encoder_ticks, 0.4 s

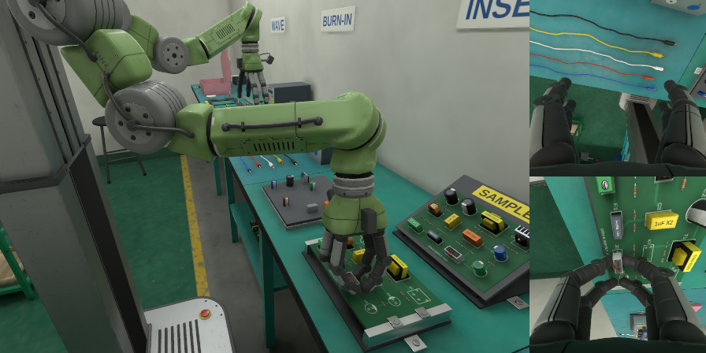R joints 23 -12 28 78 131 109 126, 399 -396 858, -2 -24 -97, 100 -8 0, 9, tips 19 -12 147, 18 13 147, -18 9 146, -18 -8 145. L joints 23 -19 63 70 117 151 -166, 429 348 1017, -1 0 -100, 18 -98 0, 126, tips 18 74 147, 18 -74 147, -18 -74 147, -18 74 147. Torso joints 847. Base. Camera 165 -694 1227, 25 86 -44, 96 -29 -3
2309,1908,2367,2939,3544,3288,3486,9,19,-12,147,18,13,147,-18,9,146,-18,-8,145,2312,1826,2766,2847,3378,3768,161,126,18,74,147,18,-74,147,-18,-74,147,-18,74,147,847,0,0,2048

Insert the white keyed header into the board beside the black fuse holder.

2310,1914,2355,2930,3554,3269,3497,0,19,-11,147,19,11,146,-18,10,146,-18,-9,146,2312,1827,2766,2847,3378,3769,161,126,18,74,147,18,-74,147,-18,-74,147,-18,74,147,847,0,0,2048
